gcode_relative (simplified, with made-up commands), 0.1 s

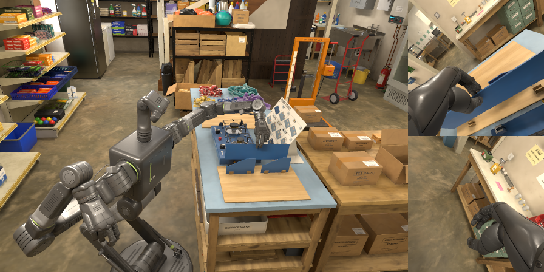R 203 -463 243, 0 0 -100, 94 -34 0, 26, tips 15 26 125, 24 67 125, 6 68 125, -10 40 66, -21 39 60. L 461 444 159, 7 -14 -99, -48 87 -16, 0, tips 15 -38 124, 24 -52 125, 6 -53 125, -10 -42 58, -22 -40 53. Base. Camera 705 -914 962, -34 80 -49, 91 41 3

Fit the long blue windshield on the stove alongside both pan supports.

T1 G91 G1 X0.0 Y0.0 Z0.0 A0.0 B0.0 C0.0 S26.0
T2 G91 G1 X-0.7 Y0.2 Z9.4
